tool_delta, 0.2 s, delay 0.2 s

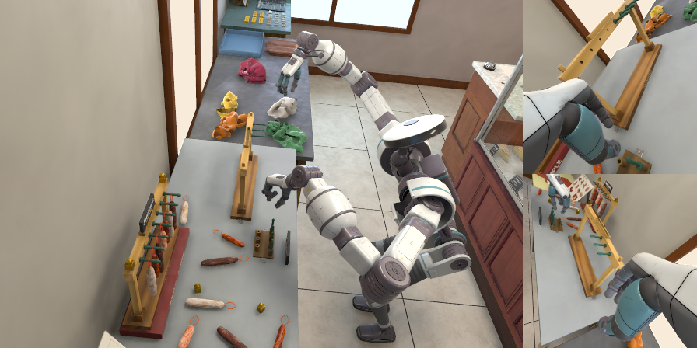R 215 986 1912, 0 100 0, -74 0 -68, 37, tips 22 29 153, 30 87 155, 6 86 154. L 142 1159 1278, -12 99 -1, 73 9 -68, 13, tips 21 -34 153, 23 -81 155, 9 -54 93. Base. Camera 1332, 5 62 78, 100 -8 0

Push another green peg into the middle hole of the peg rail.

R500500501500500500500t500500500i500500500m500500500 L488528540490510500499t500500500i500500500m500500500 B500500500
